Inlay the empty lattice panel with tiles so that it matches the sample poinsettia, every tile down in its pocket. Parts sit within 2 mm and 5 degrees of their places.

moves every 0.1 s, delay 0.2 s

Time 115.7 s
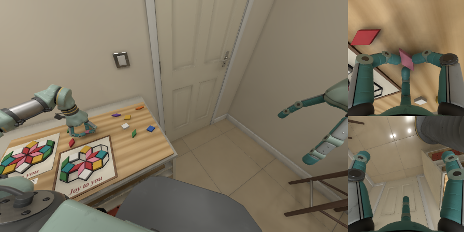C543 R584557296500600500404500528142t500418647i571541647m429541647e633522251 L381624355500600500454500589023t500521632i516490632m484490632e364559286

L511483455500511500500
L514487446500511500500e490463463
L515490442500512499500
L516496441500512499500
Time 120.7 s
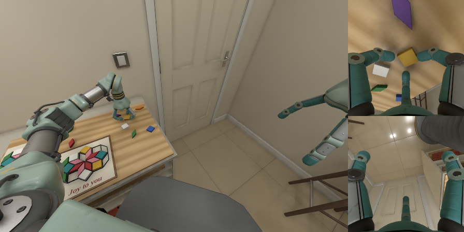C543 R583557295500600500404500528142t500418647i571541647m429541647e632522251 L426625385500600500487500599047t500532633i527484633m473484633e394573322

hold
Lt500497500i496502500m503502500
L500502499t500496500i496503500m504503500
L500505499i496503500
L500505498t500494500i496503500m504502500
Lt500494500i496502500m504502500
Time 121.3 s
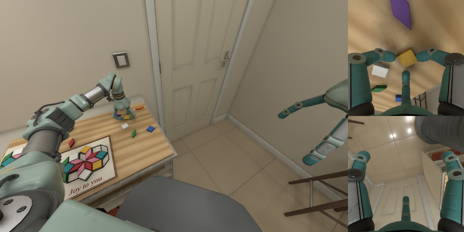C543 R583557295500600500404500528142t500418647i571541647m429541647e632522251 L426626385500600500487500599041t500529633i524486633m475486633e394574322

Lt500500499i499500500m504502500
Lt500500499i499501499m501500499
Lt500498498i496502498m503502498
L500500499
hold
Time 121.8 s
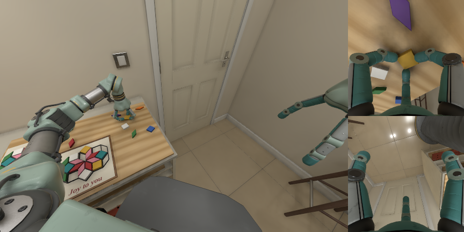C543 R583557295500600500404500528142t500418647i571541647m429541647e632522251 L426627385500600500487500599036t500527632i523487633m478488632e394574322

L500498499m503501499
L500494499
L500488498500501500500
L497482491500505500500
L494480482500510500500
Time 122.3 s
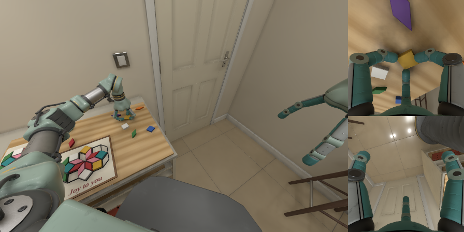C543 R583557295500600500404500528142t500418647i571541647m429541647e632522251 L426626385500600500487500599036t500526632i523487633m478487633e394574322

L488481467500516500500
L484483454500519500500
L480487444500521500500
L479490439500521500500
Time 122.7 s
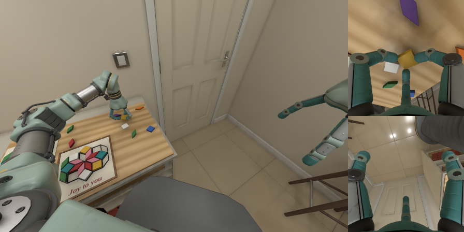C543 R583557295500600500404500528142t500418647i571541647m429541647e632522250 L423620376500600500503500600036t500526632i522487633m478487633e386570316

L478494438499521500500
L478496438499521500500
L478498438499522500500
L479498438500522500500t500499500i497502498m503502498
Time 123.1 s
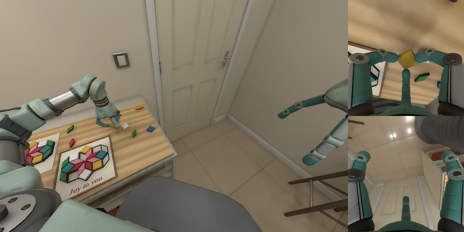C543 R583557295500600500404500528142t500418647i571541647m429541647e632522251 L415618356500600500528500596036t500526632i522487633m478487633e372564300

L479499438500522500500
L479498438499521500500
L478499438499521500500
L478499438499521500500
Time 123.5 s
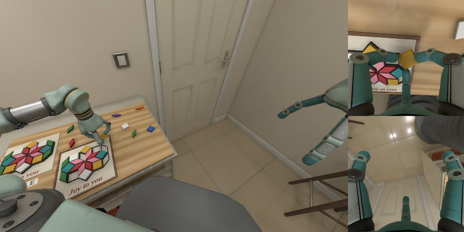C543 R584557296500600500404500528142t500418647i571541647m429541647e633522251 L408618335499600501552500586036t500527633i523488632m477488633e362554281

L478501439500522499500
L479504439500522499500e498462442
L481508444500521499500e501469447
L484510450500521500500e503476455
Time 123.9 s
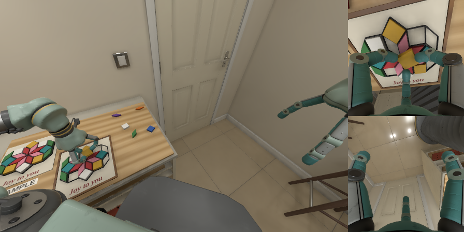C543 R584557296500600500404500528142t500418647i571541647m429541647e632522251 L400618314500600501572500569036t500527633i523488632m478488632e359539261

L487510462499518500500
L491508473499515500500
L495504485499510500500
L498501493500505500500
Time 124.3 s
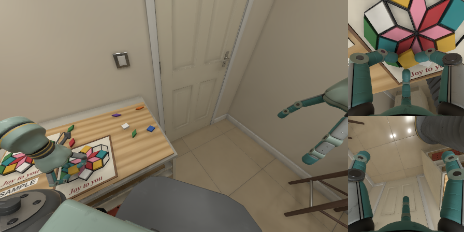C543 R584557296500600500404500528142t500418647i571541647m429541647e632522252 L395622300500600500586500552036t500527633i523488632m477488632e360531248

hold
hold
hold
L500501499
L500503499
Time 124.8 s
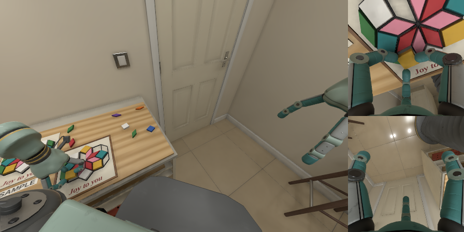C543 R584557296500600500404500528142t500418647i571541647m429541647e632522252 L395622299500600500588500548036t500527633i523488632m477488632e360530247

L500505499
L500506499
L500505499
hold
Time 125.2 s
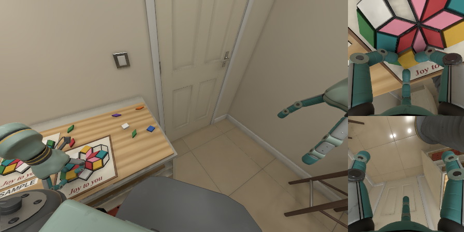C543 R584557296500600500404500528142t500418647i571541647m429541647e632522251 L394624299500600500588500548036t500527633i523488632m477488632e360531247

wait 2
L500498499i498501499
L500497499t500499500i499500500m501500500
L500493499t500501500i501500500m499500500
L500488500500501500500t500503500i502499500m498499500
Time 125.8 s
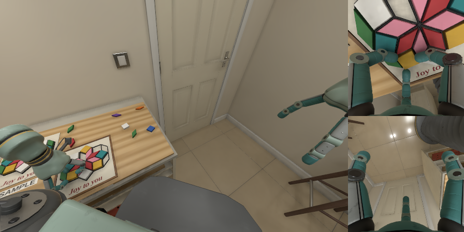C543 R584557296500600500404500528142t500418647i571541647m429541647e632522251 L394625299500600500588500548036t500527633i523488632m478488632e360531248

L496483506t500504500i503498500m497498500
L490481514500502500500t500502500m497498500
L481484528500503500500
L474488539500504500500i501499500m499499500
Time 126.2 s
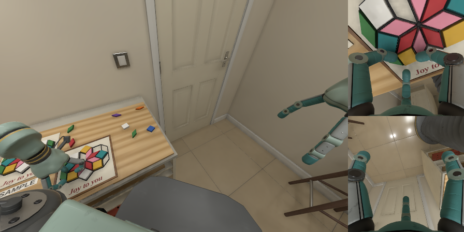C543 R584557296500600500404500528142t500418647i571541647m429541647e632522252 L394621300500600500588500547041t500530633i525486633m475487633e360530247

L468496548500504500500
L465502552500504500500e496519533
L464508553500504500500e496524536
L464511552501504500500e498527538
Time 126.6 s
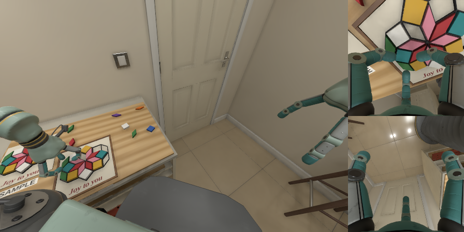C543 R584557296500600500404500528142t500418647i571541647m429541647e632522252 L385618313500600500590500543044t500530633i526485633m474485633e359532255

L467513548501504501500
L471513542501504501500
L478511532
L485508522501502501500
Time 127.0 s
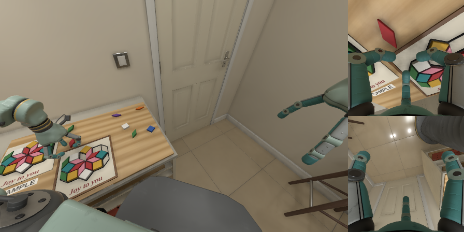C543 R584557296500600500404500528142t500418647i571541647m429541647e633522251 L373622331501600500592499539044t500530633i526485633m474485633e359541267

L492504511
hold
L500498500500501500500
hold
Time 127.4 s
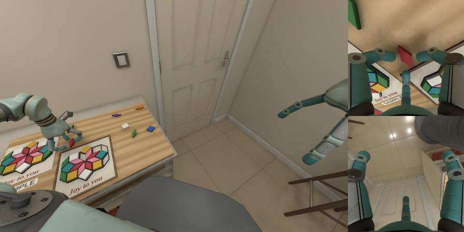C543 R584557296500600500404500528142t500418647i571541647m429541647e633522251 L368625339500600500593500537044t500530633i526485633m474485633e360545272

hold
hold
L500502499t500495500i496502500m504502500
L500505499t500494500
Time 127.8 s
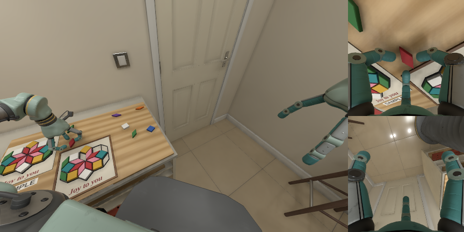C543 R584557296500600500404500528142t500418647i571541647m429541647e633522251 L367625339500600500593500536044t500530633i526485633m474485633e360545272

L500505498t500494500i495502500m505502500
Lt500496500i495502500m505502500
Lt500497500i496503500m504503500
Lt500497500i496503500m504503500
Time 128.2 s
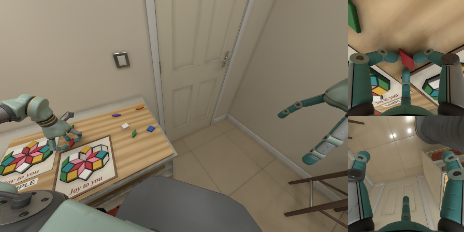C543 R584557296500600500404500528142t500418647i571541647m429541647e633522251 L367627339500600500593500536032t500523633i521488633m479488633e360546272

Lt500497500i496503500m504503500
Lt500497500i495502500m505502500
Lt500501499i499501499m501501499
L501499499t500499498i497502497m503502497
hold
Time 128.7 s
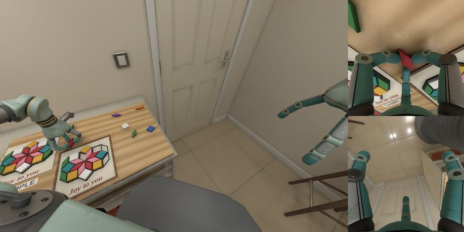C543 R584557296500600500404500528142t500418647i571541647m429541647e633522251 L367627339500600500593500536024t500521633i517490634m483490634e360545272

Lt500496499i498502499m503502499
Lm502502499
L501497499t500497499
L500493499i498503499m502503499
L501488498500499500500
L506482494500495501500
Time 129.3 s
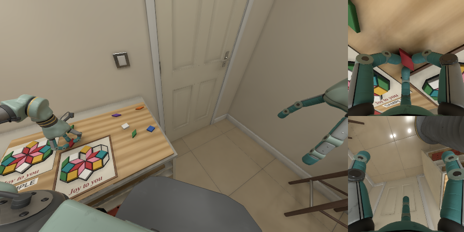C543 R584557296500600500404500528142t500418647i571541647m429541647e632522251 L367627339500600500593500536023t500521633i516490633m484490632e360545272

L513480489500490501500
L524481481500485500500
L534484474500482500500
L540489468501480500500
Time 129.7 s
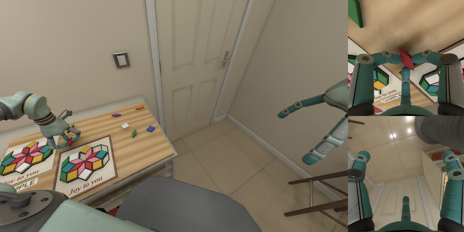C543 R584557296500600500404500528142t500418647i571541647m429541647e633522251 L370622337500600500591500542023t500521633i516490633m484490633e360542269

L543495466500480500500e498492483
L541503467500480499500e498499487
L536508471500480499500
L528510478500482499500
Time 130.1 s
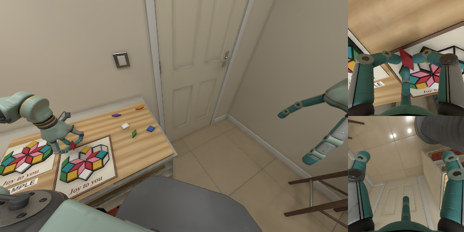C543 R584557296500600500404500528142t500418647i571541647m429541647e632522251 L383619327499600500579500562023t500521633i516490633m484490633e359539263

L519508484500485500500
L511504491500491500500
hold
hold
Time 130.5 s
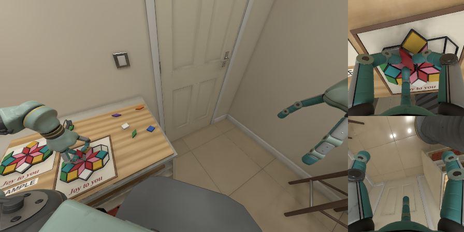C543 R584557296500600500404500528142t500418647i571541647m429541647e632522251 L392622320500600501565500576023t500521633i516490633m484490633e359539262

hold
L500500499500499500500
L500502500
L500505500
L501507500
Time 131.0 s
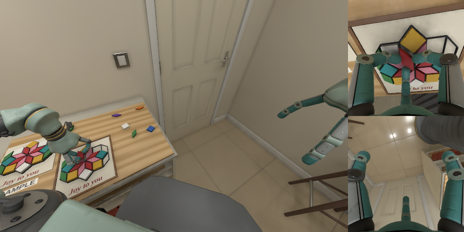C543 R584557296500600500404500528142t500418647i571541647m429541647e632522251 L392623319500600500562500578023t500521633i516490633m484490633e359540262

L501505499
hold
hold
hold
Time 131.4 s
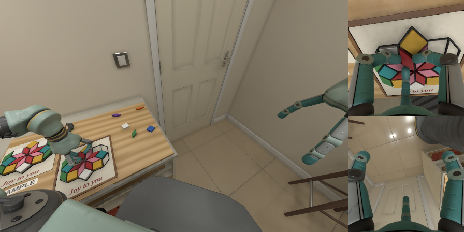C543 R584557296500600500404500528142t500418647i571541647m429541647e632522251 L393625320500600500562500578023t500521633i516490633m484490633e359540263

Lt500499499i499501499m500502499
L500497499t500499500i499500500m500500501
L500493499t500501500i501499500m499499500
L499488500500501500500t500503500i503498500m497498500
L495483505500505500500t500505500i504498500m496498500
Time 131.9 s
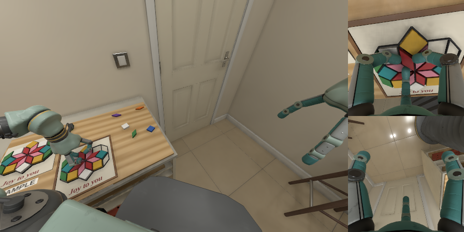C543 R584557296500600500404500528142t500418647i571541647m429541647e632522251 L393625319500600500562500578024t500522633i516490633m484490633e359540263

L488481512500511500500t500509500i509495500m491495500
L476483523500516500500t500506500i508496500
L466487534500520500500t500503500
L459492541500521500500
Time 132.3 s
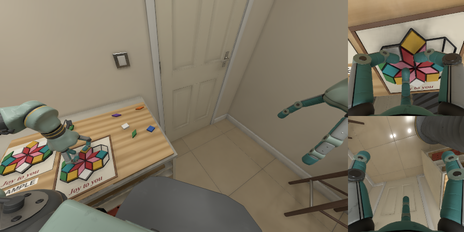C543 R584557296500600500404500528142t500418647i571541647m429541647e632522251 L390620322500600500568500573037t500529633i522487633m478487633e359539263

L455497545500522500500i501500500
L454501545500522500500
L454505546500523500500
L454508546501523501500
